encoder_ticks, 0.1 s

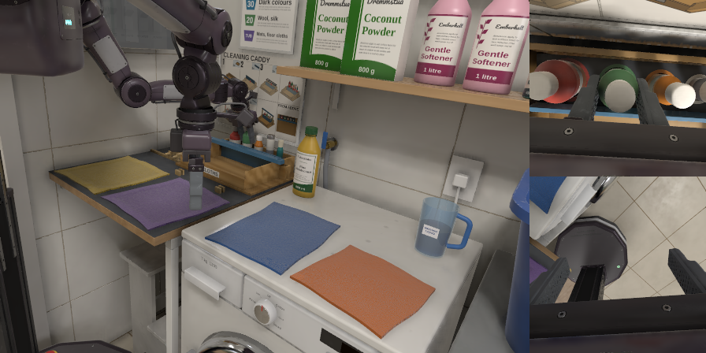R joints 95 56 -111 121 -74 -6 153, 384 -222 1044, 0 0 -100, 0 -100 0, 110. L joints 24 16 18 66 1 -72 17, 598 504 952, 29 24 -93, 64 -77 0, 38. Torso joints 900. Base. Camera 367 -879 1321, 21 91 -35, 98 -19 8
3126,2690,787,3419,1206,1978,3786,110,2319,2226,2257,2798,2057,1224,2237,38,900,0,0,2048

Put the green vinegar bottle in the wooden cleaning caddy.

3126,2690,787,3419,1206,1978,3786,110,2319,2226,2257,2798,2057,1223,2237,53,900,0,0,2048
